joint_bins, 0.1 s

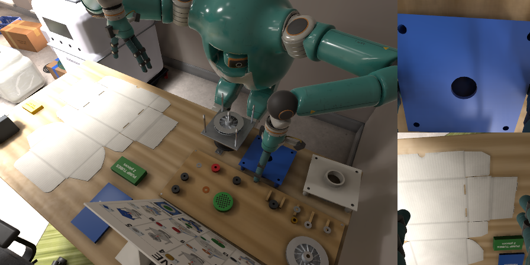R joints 116 77 -43 114 112 -115 -19, 439 -220 957, 0 0 -100, 0 100 0, 126, tips 0 -75 146, 12 74 147, -12 74 147. L joints 95 95 -62 125 95 -82 -125, 437 303 760, 0 0 -100, 100 1 0, 126, tips 0 81 143, 12 -78 144, -12 -78 144. Torso joints 293. Base. Camera 882 392 1406, -51 -40 -77, -55 83 -7

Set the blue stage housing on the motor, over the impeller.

128 128 128 128 128 128 128 255 128 128 128 128 128 128 128 128 128 128 128 128 128 128 128 128 255 128 129 127 128 127 127 128 127 127 128 128 128 128
